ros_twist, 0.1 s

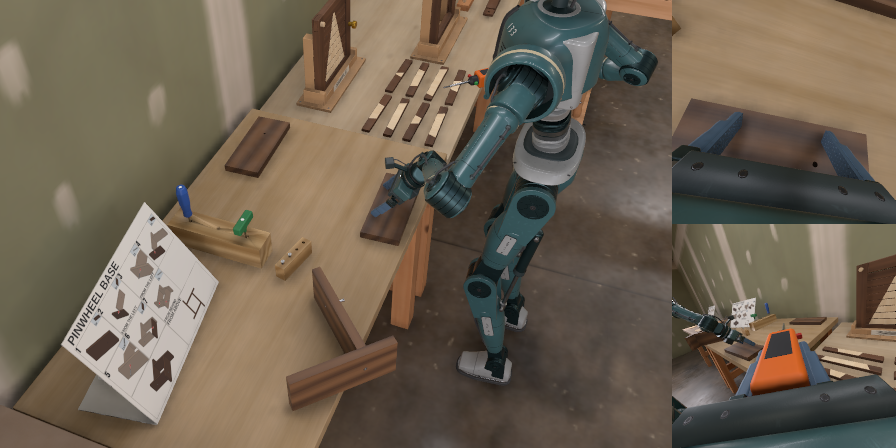R 211 -235 977, 72 69 -1, 69 -72 0, 42. L 371 260 838, 64 5 -77, 7 -100 0, 110. Base. Camera -122 1676 2240, 29 -64 -71, -92 -39 -2

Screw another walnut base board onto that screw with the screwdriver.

right_twist: {linear: {x: 0.000, y: 0.000, z: 0.000}, angular: {x: 0.00, y: 0.00, z: 0.00}}
right_gripper: {position: 0.032}
left_twist: {linear: {x: -0.005, y: 0.003, z: -0.042}, angular: {x: 0.00, y: 0.00, z: 0.00}}
left_gripper: {position: 0.110}
cmd_vel: {linear: {x: 0.000, y: 0.000}, angular: {z: 0.00}}
